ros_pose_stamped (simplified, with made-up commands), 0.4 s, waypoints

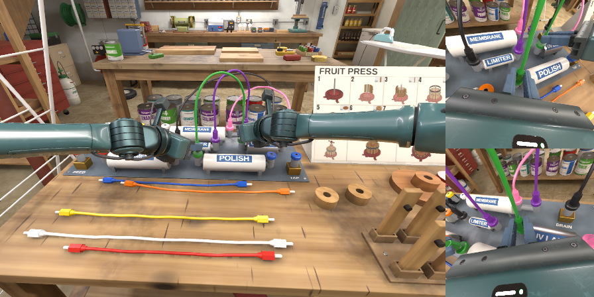R 683 -42 95, 79 36 -50, 41 -91 -1, 16. L 602 96 95, 70 -49 -52, -57 -82 1, 16. Base. Head 2 33. Camera 116 3 403, 84 3 -55, 3 -100 0
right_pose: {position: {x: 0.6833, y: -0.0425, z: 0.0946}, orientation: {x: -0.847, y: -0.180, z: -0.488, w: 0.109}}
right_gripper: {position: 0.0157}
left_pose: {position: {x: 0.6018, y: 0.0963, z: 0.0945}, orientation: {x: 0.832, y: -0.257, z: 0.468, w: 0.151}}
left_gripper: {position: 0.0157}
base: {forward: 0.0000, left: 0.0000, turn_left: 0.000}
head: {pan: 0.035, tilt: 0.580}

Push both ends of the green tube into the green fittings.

right_pose: {position: {x: 0.6849, y: -0.0451, z: 0.0542}, orientation: {x: -0.867, y: -0.177, z: -0.455, w: 0.101}}
right_gripper: {position: 0.0000}
left_pose: {position: {x: 0.6019, y: 0.0991, z: 0.0594}, orientation: {x: 0.848, y: -0.256, z: 0.441, w: 0.146}}
left_gripper: {position: 0.0000}
